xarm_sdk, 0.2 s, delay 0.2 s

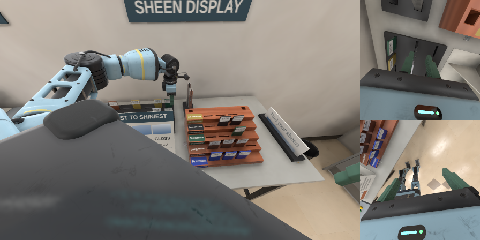R 317 -235 345, 0 0 -100, 1 -100 0, 110. L 520 389 154, 0 0 -100, -80 -61 0, 31. Base. Head 33 47. Camera 83 44 588, 57 38 -73, 55 -83 0
right.set_servo_cartesian([317.0, -235.1, 344.9, -179.7, -0.1, 0.5])
right.set_gripper_position(850)
left.set_servo_cartesian([520.5, 389.3, 153.9, -180.0, 0.1, -52.7])
left.set_gripper_position(241)
base.move(0.0, 0.0, 0.0)
head.move(33.5, 47.2)

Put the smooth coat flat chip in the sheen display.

right.set_servo_cartesian([317.3, -235.3, 344.3, -179.8, 0.0, 0.5])
left.set_servo_cartesian([518.3, 419.5, 113.6, -179.9, 0.3, -52.6])
